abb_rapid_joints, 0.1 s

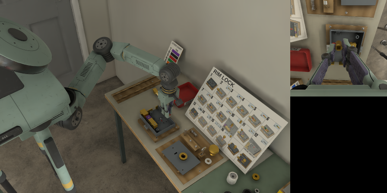R joints -29 110 80 107 69 93 13, 633 -218 129, 1 -1 -100, -100 6 -1, 16. Torso joints 545. Base. Camera 21 -814 1106, 43 55 -72, 77 -63 -1
MoveAbsJ [-28.8,109.9,80.3,106.7,68.6,92.7,13.2], vmax, fine, tool0;
g_MoveTo 15.9;
Set_torso [545.4];
Set_base [0.0,0.0,0.0];

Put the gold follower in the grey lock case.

MoveAbsJ [-34.6,108.4,78.9,112.0,68.8,92.7,16.6], vmax, fine, tool0;
g_MoveTo 8.2;
Set_base [0.1,0.0,0.0];
